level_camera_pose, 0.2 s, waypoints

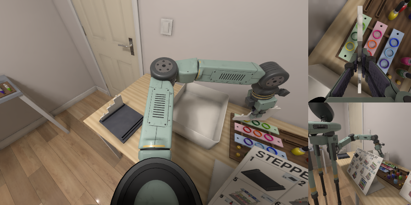R 503 413 310, 44 90 -1, -2 1 -100, 8. Base. Camera 1348, 0 73 69, 100 0 0
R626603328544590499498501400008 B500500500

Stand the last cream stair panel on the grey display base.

R625602328544590499498501400000
